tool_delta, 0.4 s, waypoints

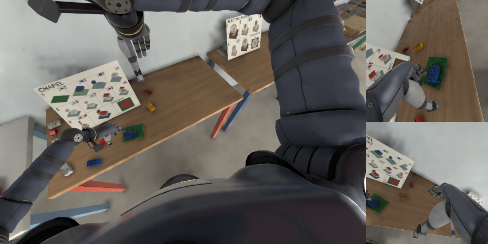R -136 236 332, 0 100 0, -29 0 96, 96, tips 15 -12 123, 21 106 124, 4 106 125, -13 107 122, -28 104 102. L -364 634 268, 0 100 0, -51 0 -86, 55, tips 15 1 125, 15 -94 125, 6 -44 75, -10 -40 66, -22 -39 60. Base. Head -17 60. Camera 705, 0 87 50, 100 0 0

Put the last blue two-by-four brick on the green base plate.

R500500500 L494531500500500449499t500499500m500500500r500500500l500499500 E501500
